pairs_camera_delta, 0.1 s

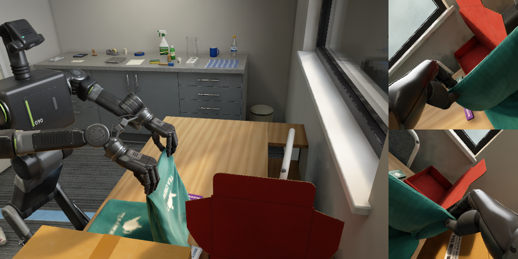R -133 174 921, 20 91 37, 97 -13 -20, 2, tips 21 34 125, 22 53 126, 5 49 127, -12 47 122, -28 49 109. L -96 86 1115, 21 90 39, -92 5 38, 3, tips 11 -33 124, 22 -49 125, 5 -52 127, -13 -48 122, -27 -49 110. Base. Camera 879, -4 -89 -45

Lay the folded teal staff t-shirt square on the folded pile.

R: position x=-6 y=+2 z=+2 rotation rx=-0.2 ry=-0.2 rz=-0.6 grip=-2 thumb thumb_x=+0 thumb_y=+42 thumb_z=-22 index index_x=-3 index_y=-27 index_z=-13 middle middle_x=+1 middle_y=-14 middle_z=-8 little little_x=+0 little_y=+0 little_z=+0 | L: position x=-6 y=+3 z=+2 rotation rx=-0.4 ry=-0.1 rz=+0.2 grip=-3 thumb thumb_x=+10 thumb_y=-41 thumb_z=-21 index index_x=-4 index_y=+23 index_z=-12 middle middle_x=+0 middle_y=+16 middle_z=-9 ring ring_x=+1 ring_y=+1 ring_z=+0 little little_x=+0 little_y=-1 little_z=+0 | base forward=+0 left=+0 turn_left=+0.0
